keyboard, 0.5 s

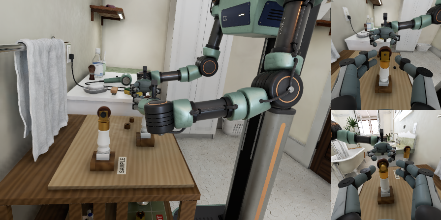R -59 198 815, 11 5 -99, -99 1 -11, 44, tips 0 -31 145, 12 30 146, -12 30 146. L -34 205 721, -16 13 98, 99 0 16, 39, tips 0 29 145, 12 -27 146, -12 -28 146. Base. Camera 395, 3 30 95, 99 -10 0

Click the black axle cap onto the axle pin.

R> a12 r28 w1 i6 L> d12 r50 s24 k16 e1 l1 z2 index 0 0 1
